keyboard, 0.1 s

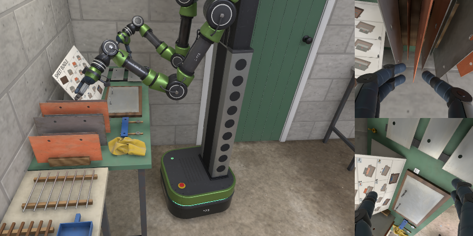R -333 598 1545, -24 92 -31, 75 37 54, 126, tips 0 -75 145, 12 74 146, -12 74 147. L -408 567 1001, -61 79 -8, 11 -2 -99, 28, tips 0 23 146, 12 -22 146, -12 -22 147. Base. Camera 1583, 3 56 83, 100 -5 0

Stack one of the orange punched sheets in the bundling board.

L> a4 f9 s2 x10
